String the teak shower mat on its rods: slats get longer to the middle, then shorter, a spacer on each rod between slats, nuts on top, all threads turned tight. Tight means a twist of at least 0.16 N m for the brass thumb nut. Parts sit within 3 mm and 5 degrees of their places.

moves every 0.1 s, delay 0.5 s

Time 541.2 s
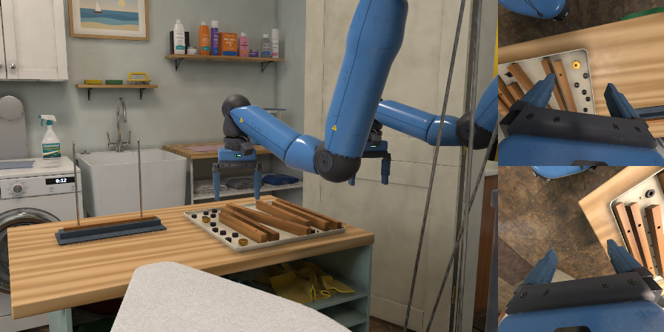C509 R590572587500600500401500486094e639525525 L492572539500600500401500487094e547538487

hold
B501498501
B504492502
B509484505
B514476507
B518468509
B522461511
B525456514
B528452515
L500500500 B530447516
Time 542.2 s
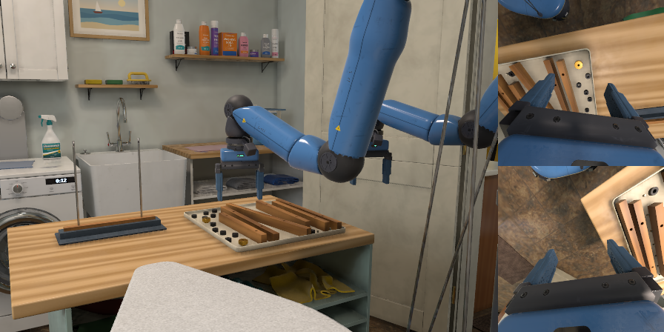C509 R592571590500600500401500485094e641525528 L495572540500600500401500485094e550538488

B532444517
R501500501 B533442518
B534441518
B534440518
B534442518
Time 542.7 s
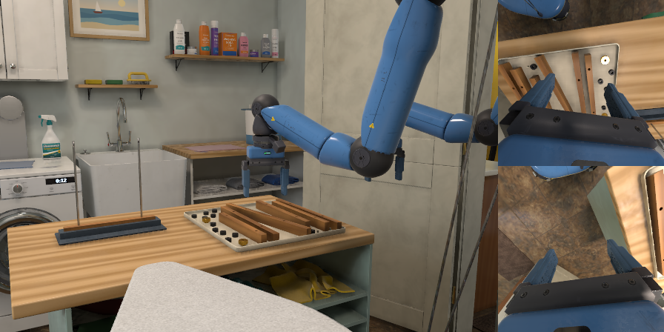C509 R608572606500600500402500481094e658525544 L513572552500600500402500481094e568538501

B532444517
B530448516
B527453515
B524458513
B520463511
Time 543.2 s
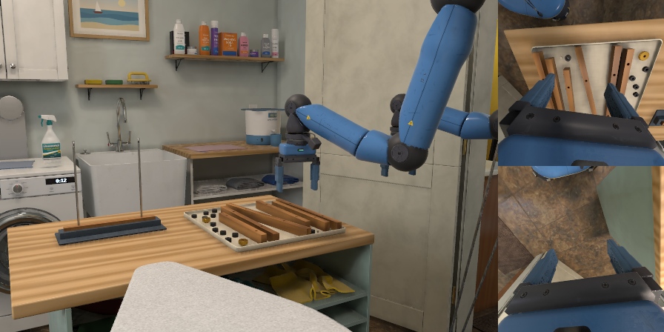C509 R627572628500600500403500474094e681525570 L536572568500600500403500474094e594538520

B517470509
B512478507
B508486504
B504493502
hold
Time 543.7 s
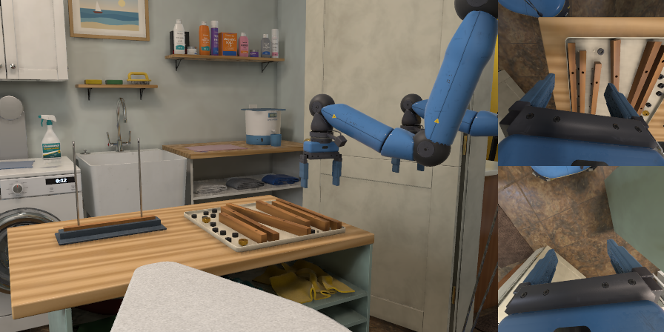C509 R641572647500600500405500468094e699525593 L554572582500600500405500469094e616538538

B502500501
B505499501
B507498502
B509497503
B512497504
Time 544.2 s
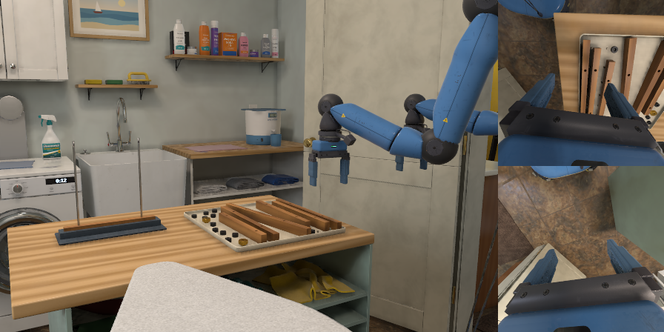C509 R646572654500600500406500467094e706525603 L560572587500600500406500467094e624538546

B514496504
B515495505
B517495506
B519495506
B521494507
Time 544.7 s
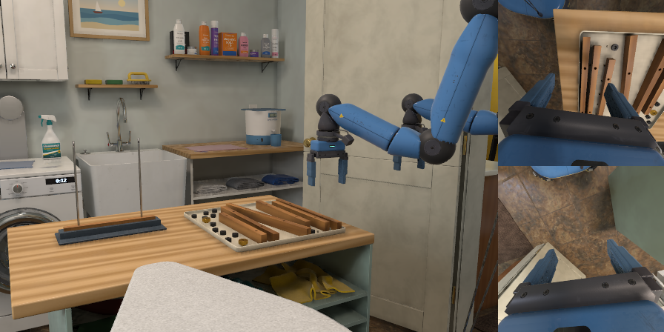C509 R644572657500600500406500466094e705525605 L559572589500600500406500466094e623538548

B523493508
B525493508
B526493508
B528492509
B530492509
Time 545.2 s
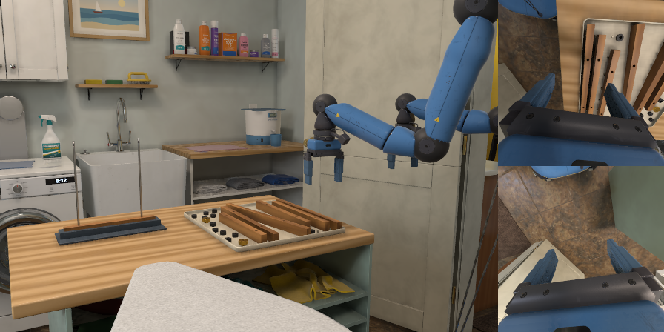C509 R641572665500600500407500464094e703525615 L557572596500600500407500464094e622538556

B531492510
B532491511
B533490511
B534490511
B535491511
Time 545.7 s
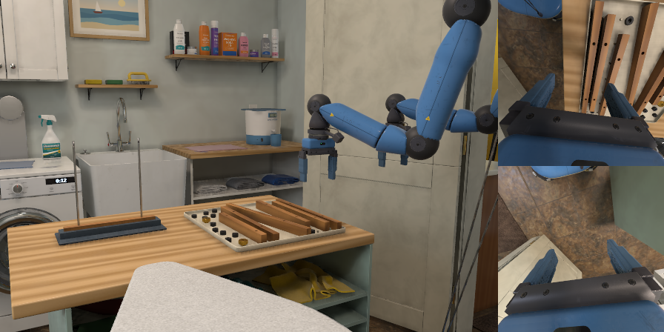C509 R636572678500600500408500461094e699525629 L554572606500600500408500461094e621538568

B536490511
B537490512
B537490512
B538490512
B538489512
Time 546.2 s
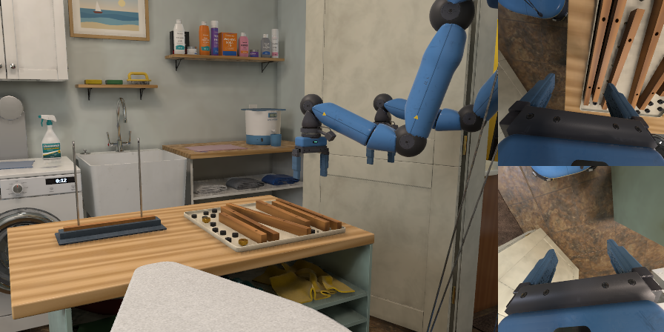C509 R628572694500600500410500457094e694525648 L549572619500600500410500457094e618538583

B538489513
B538489513
B539489512
B539489512
B538490512
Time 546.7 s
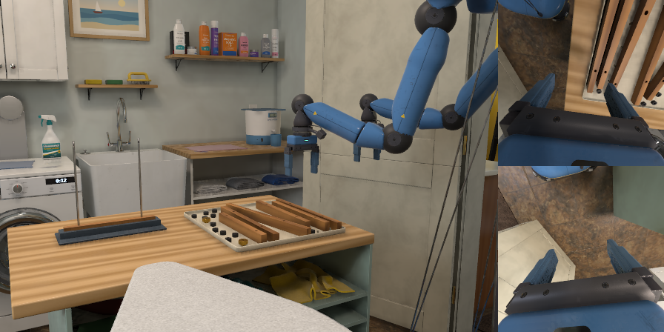C509 R619572712500600500412500453094e687525668 L544572633500600500412500453094e614538601

B537490512
B537490512
B537490512
B536490512
B535490512
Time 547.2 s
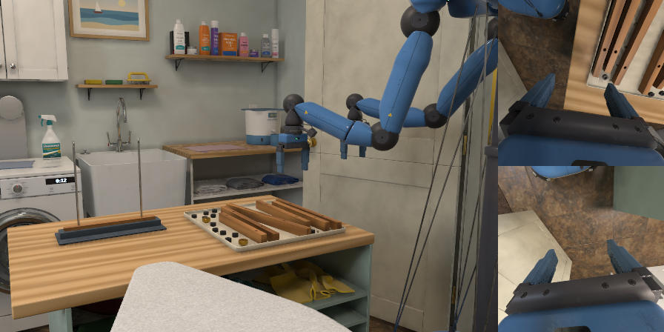C509 R609572730500600500414500449094e679525690 L537572648500600500414500449094e609538619

B534490511
B533491510
B531491510
B530491510
B529492509
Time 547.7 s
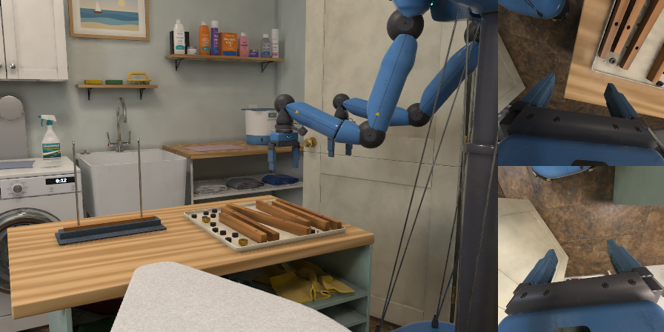C509 R598572746500600500417500445094e670525710 L530572661500600500417500445094e603538635

B528493509
B526493509
B524493508
B522493507
B520494506
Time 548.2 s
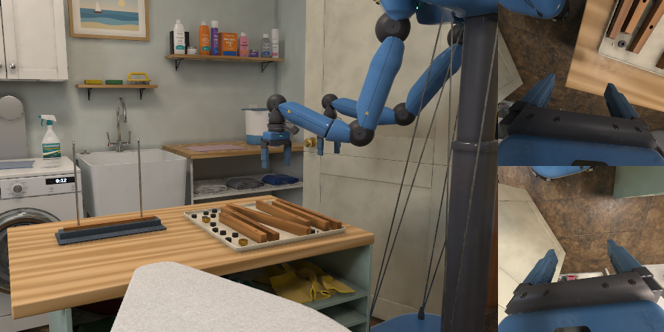C509 R588572761500600500419500442094e661525727 L524572672500600500419500442094e598538650

B518495506
B517495506
B515496505
B513497504
B510497503
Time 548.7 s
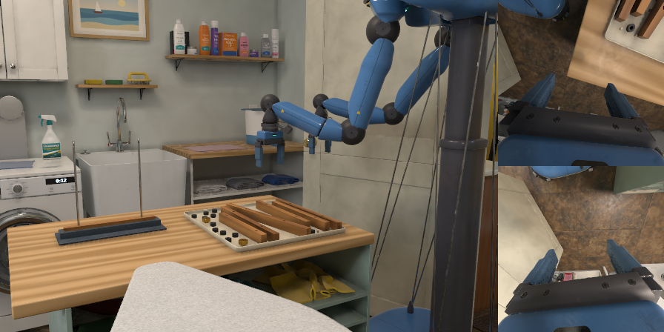C509 R580572771500600500421500439094e654525740 L519572681500600500421500439094e593538661

B508497503
B506498502
B505499501
hold
hold
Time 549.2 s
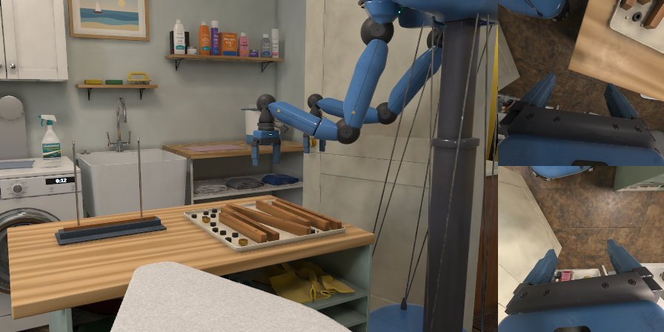C509 R575572777500600500422500438094e649525748 L515572686500600500422500438094e590538668

B502499502
B504499503
B505499504
B507498505
B510497506
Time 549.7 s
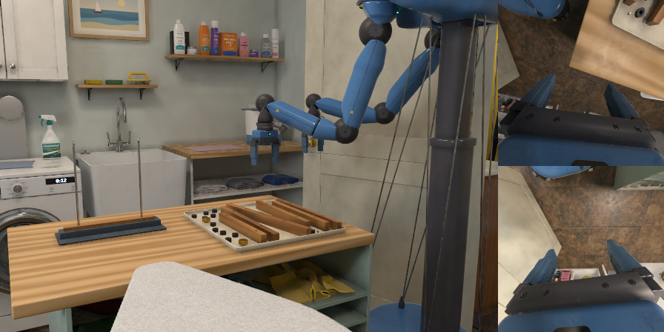C509 R574572779500600500422500437094e647525751 L514572688500600500422500437094e589538670

B511497507
B512497509
B514497510
B516497511
B518496512
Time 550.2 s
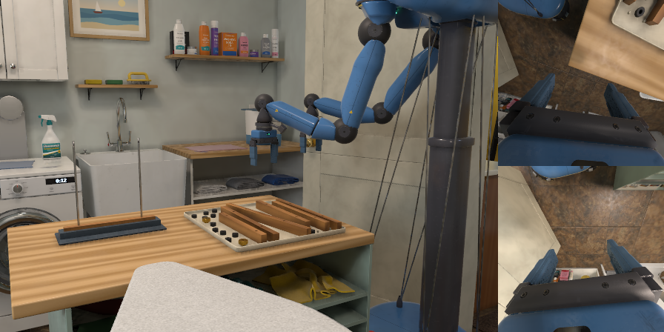C509 R571572780500600500423500436094e646525753 L513572688500600500423500436094e588538672

B519495513
B521495514
B522495515
B523494516
B525494517
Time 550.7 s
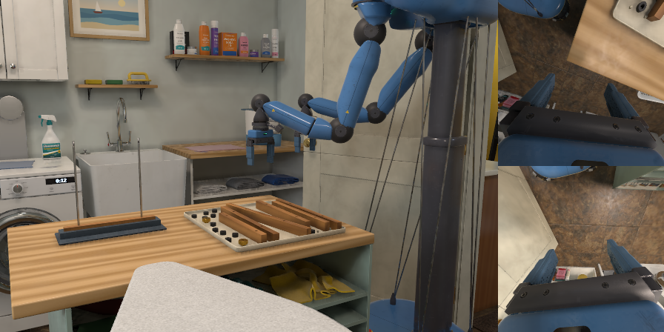C509 R564572784500600500425500433094e640525759 L510572689500600500425500433094e585538676

B527494518
B528494519
B529493520
B530493521
B531493521
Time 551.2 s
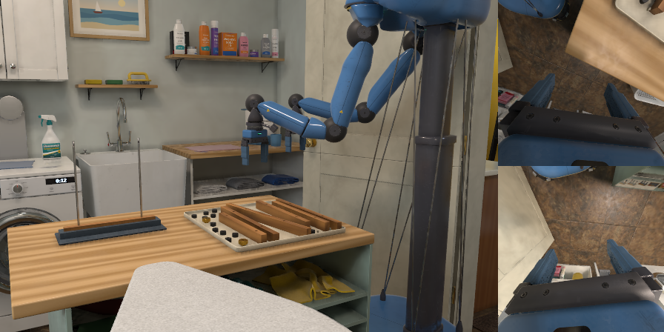C509 R553572789500600500429500429094e631525768 L504572692500600500429500429094e580538682

B532493522
B533492523
B534492524
B535492524
B536492524
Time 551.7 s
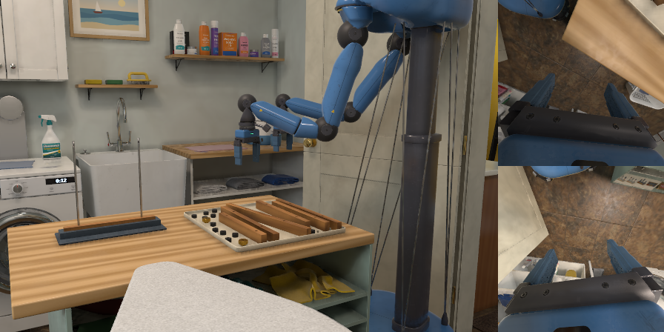C509 R538572795500600500435500424094e617525780 L497572694500600500435500424094e573538690

B537491525
B537491526
B537492526
B538492526
B539491526
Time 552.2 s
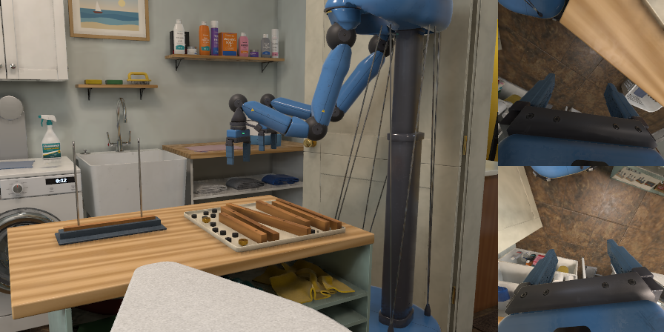C509 R519572800500600500442500418094e600525792 L488572696500600500442500419094e564538699

B539491526
B539491527
B539491527
B539491527
B539491527
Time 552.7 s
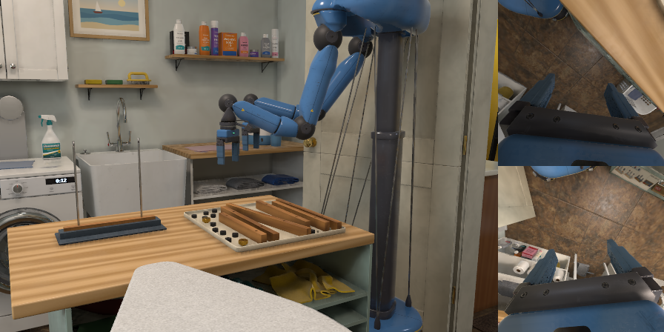C509 R499572804500600500451500413094e580525804 L477572697500600500450500413094e554538707

B539491527
B539492526
B539492526
B538491526
B537491526
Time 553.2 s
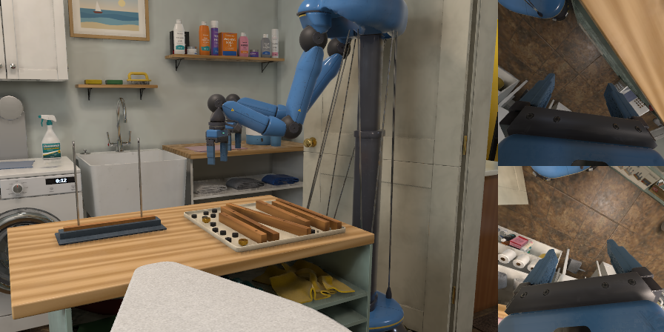C509 R477572806500600500460500408094e558525814 L467572697500600500460500408094e541538715

B537491526
B537492525
B536492525
B535492524
B534492524
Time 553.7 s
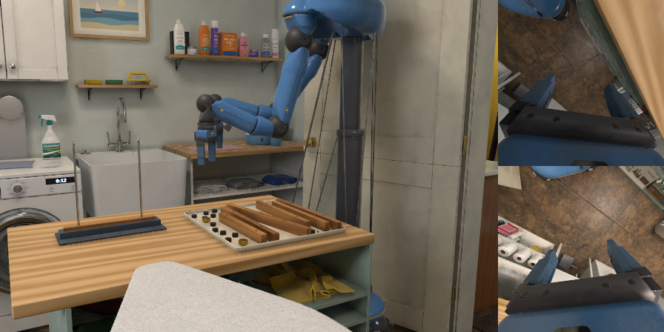C509 R455572805500600500469500405094e535525822 L456572696500600500469500405094e529538722

B534492523
B533492522
B532493521
B530493521
B529493520
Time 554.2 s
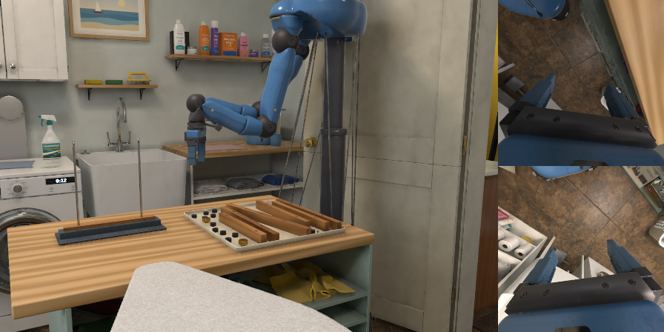C509 R435572803500600500479500402094e512525827 L446572694500600500478500402094e516538727

B528494519
B527494519
B525494518
B524494516
B523495515
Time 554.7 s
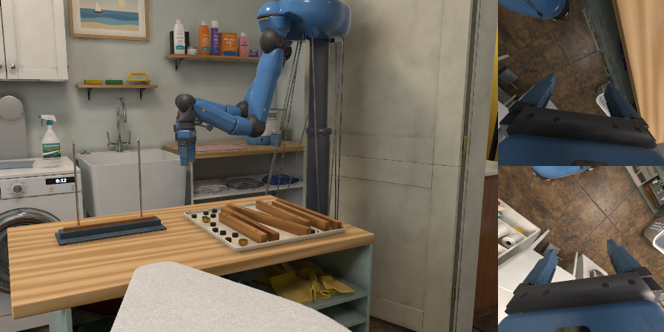C509 R417572799500600500487500401094e492525829 L438572692500600500487500401094e504538730

B521495515
B519495514
B518495512
B516496511
B515497510
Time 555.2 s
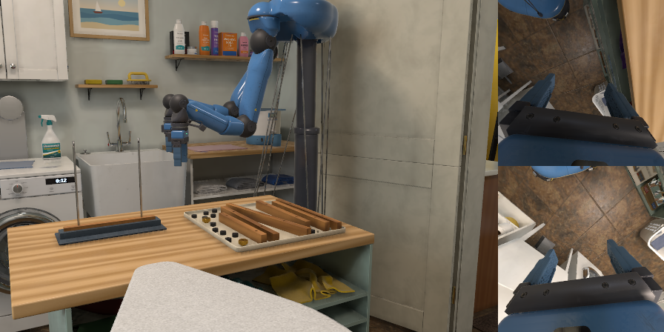C509 R404572795500600500494500400094e476525830 L431572689500600500493500400094e495538732

B513497509
B511497508
B509498507
B508498505
B506498504
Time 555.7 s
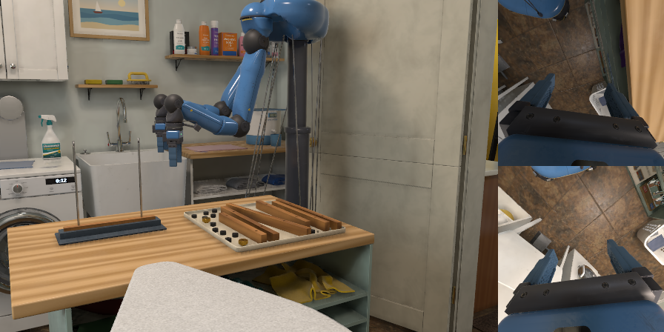C509 R394572791500600500499500400094e464525830 L427572687500600500498500400094e488538733

B504499503
B503500502
hold
B502500502
B505501505
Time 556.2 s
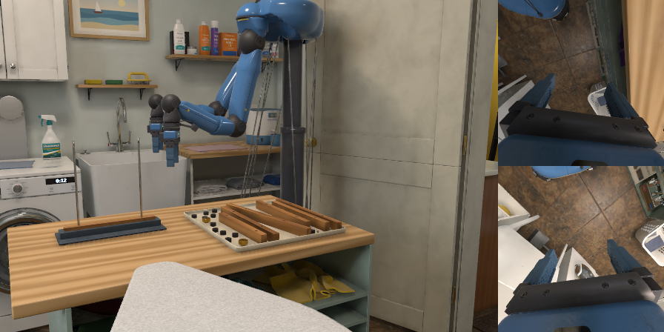C509 R389572789500600500501500400094e457525830 L424572686500600500501500400094e484538734

B509501510
B512501513
B515502516
B518503520
B521503524
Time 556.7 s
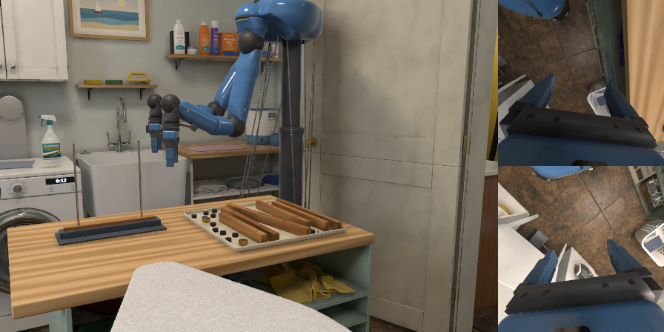C509 R388572788500600500502500400094e455525829 L424572685500600500502500400094e483538733

B523503526
B525504528
B528505531
B530505534
B532505536
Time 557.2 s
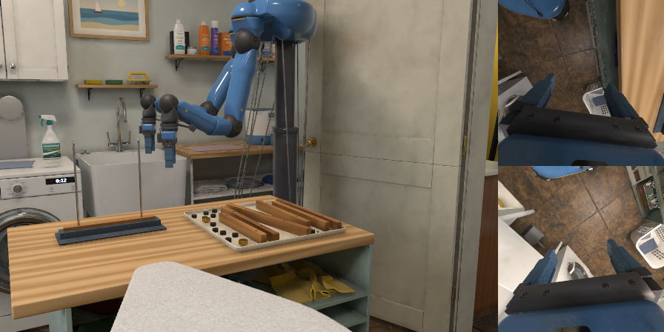C509 R381572779500600500508500400094e447525825 L424572678500600500508500400094e480538730

B534505538
B535506539
B535506540
B536506541
B537506542
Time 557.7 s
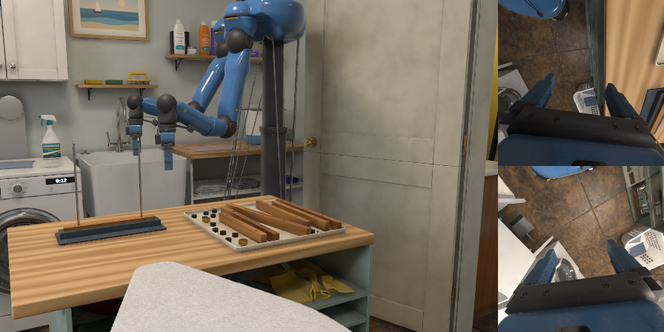C509 R370572759500600500520500402094e430525813 L424572665500600500520500402094e474538723

B537506542
B537506541
B537506541
B536506540
B535506539
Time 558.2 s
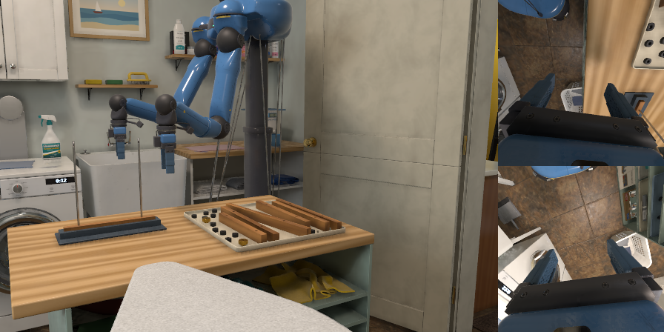C509 R359572732500600500535500406094e411525795 L427572647500600500535500406094e467538713

B533506538
B532505536
B530504534
B528504532
B526504529
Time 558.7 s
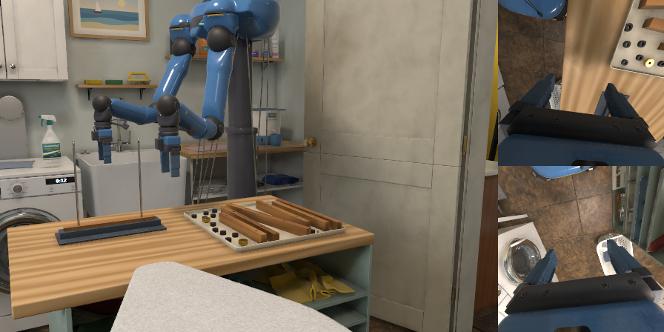C509 R351572703500600500549500413094e393525774 L432572630500600500549500413094e462538701

B524504526
B521503523
B518503520
B515502517
B512502514
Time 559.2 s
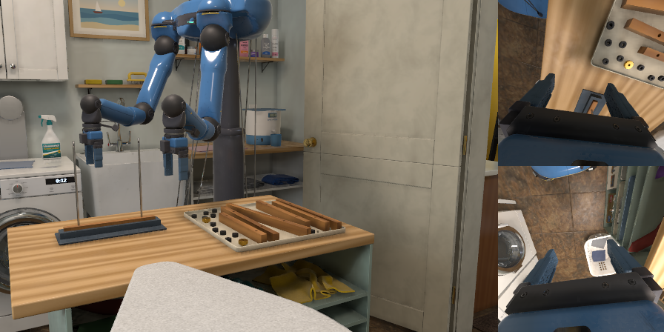C509 R350572678500600500560500420094e381525753 L439572616500600500560500420094e459538691

B509501510
B505501506
hold
hold
hold
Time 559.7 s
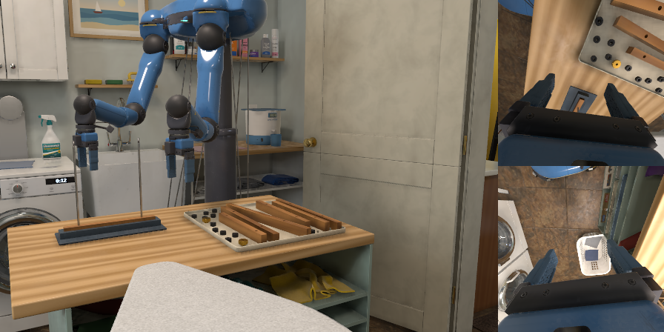C509 R350572663500600500566500425094e375525739 L444572608500600500566500425094e458538684

R490499505500501500500 L501500500497501503460
R477500509500503500500 L501502499494501507460
R469500512500503500500 L501503498492501509460
R467500513500503500500 L502503498490502511500
R473500511500503500500 L503503499489503513460
